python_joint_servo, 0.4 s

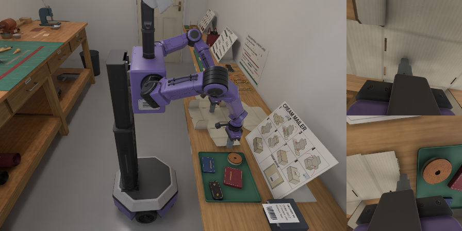R joints 127 29 18 105 -47 -46 50, 480 -264 29, 0 -2 -100, 3 -100 2, 0. L joints 112 16 42 99 -55 -56 81, 473 89 15, 0 0 -100, 2 -100 0, 0. Torso joints 739. Base. Camera 44 -1055 841, 11 79 -60, 99 -11 5
right.servo_j([2.219, 0.510, 0.322, 1.834, -0.812, -0.807, 0.871])
right.gripper.move(0.000)
left.servo_j([1.953, 0.287, 0.725, 1.723, -0.958, -0.970, 1.416])
left.gripper.move(0.000)
torso.move(0.739)
base.move(0.000, 0.000, 0.000)

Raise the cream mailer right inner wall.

right.servo_j([2.294, 0.600, 0.393, 1.870, -0.704, -0.884, 0.822])
left.servo_j([1.936, 0.284, 0.721, 1.714, -0.965, -0.960, 1.411])
